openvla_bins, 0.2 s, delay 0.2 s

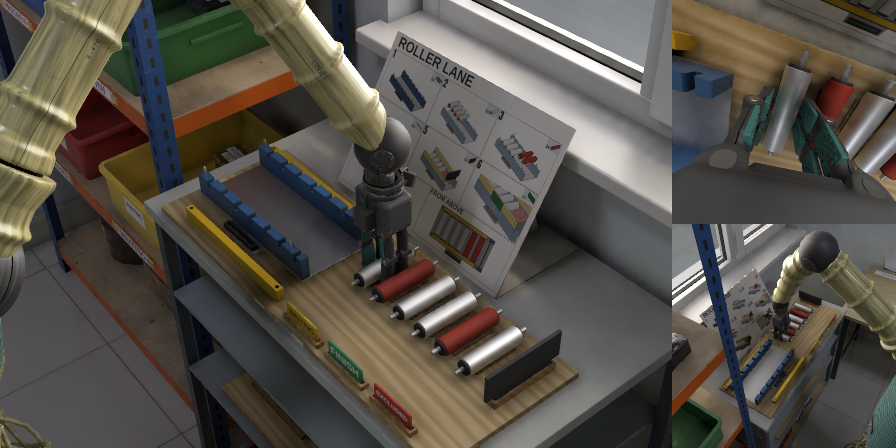R 80 60 1652, 5 77 63, 61 48 -63, 37. Camera 1128, -5 -78 -63

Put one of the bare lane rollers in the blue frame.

128 128 128 128 128 128 47
